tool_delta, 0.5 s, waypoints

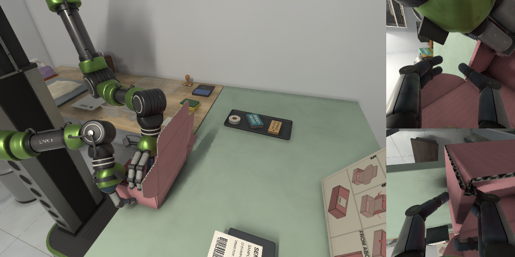R -212 559 396, 40 91 1, 28 -14 95, 9, tips 0 -10 141, 12 17 144, -12 16 144. L -170 467 373, -20 57 -80, 14 82 56, 30, tips 0 24 146, 12 -23 147, -12 -23 147. Base. Camera 588, -3 59 80, 100 4 0

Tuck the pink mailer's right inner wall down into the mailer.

R499498499497500500491t500514494i500489497m500486496 L500500500500500500499t500500500i500501500m500500501 B500500500
